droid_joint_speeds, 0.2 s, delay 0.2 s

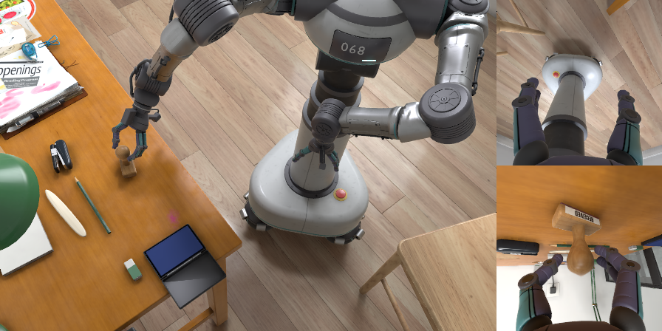R joints 119 19 -41 110 -38 47 -49, 330 -449 773, 64 -30 -70, 42 91 0, 36, tips 0 -24 96, 8 22 96, -8 25 97. L joints 87 -1 60 104 79 62 18, 224 -31 687, 0 0 -100, 0 -100 0, 83, tips 0 50 96, 8 -49 97, -8 -49 97. Torso joints 211. Camera 797 -121 1577, -51 -6 -86, -18 98 3

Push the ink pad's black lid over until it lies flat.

[0.14, -0.04, -0.08, 0.11, -0.08, 0.00, 0.02, 0.52, 0.000, 0.000, 0.000, 0.000, 0.000, 0.000, 0.000, 0.000, 0.000, 0.00, 0.00, 0.00, 0.00, 0.00, 0.00, 0.00, 0.00, 0.000, 0.000, 0.000, 0.000, 0.000, 0.000, 0.000, 0.000, 0.000, 0.000]
